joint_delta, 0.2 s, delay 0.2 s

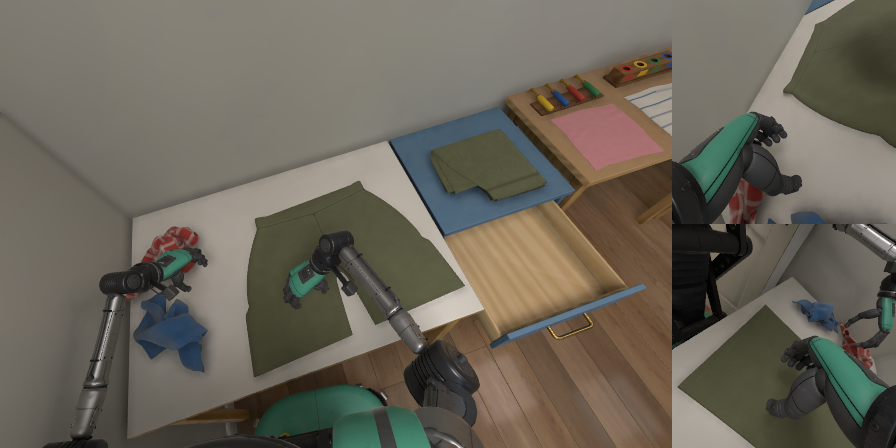R joints 22 25 -32 84 68 -85 -81, 397 -108 885, -1 -1 -100, -26 97 -1, 62, tips 15 9 124, 21 85 125, 4 85 125, -12 86 122, -28 88 109. L joints 15 20 -12 87 35 -63 -22, 519 203 909, 0 0 -100, -87 50 0, 62, tips 15 -8 124, 21 -85 125, 4 -86 125, -12 -86 122, -28 -88 109. Torso joints 418. Base. Camera 104 -199 1714, 52 -2 -86, -18 -98 -9

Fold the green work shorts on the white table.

R500503505493507500490501t500500500i500500500m500500500r500500500 L504495494498490499507501t500500500i500500500m500500500r500501500 B506476485
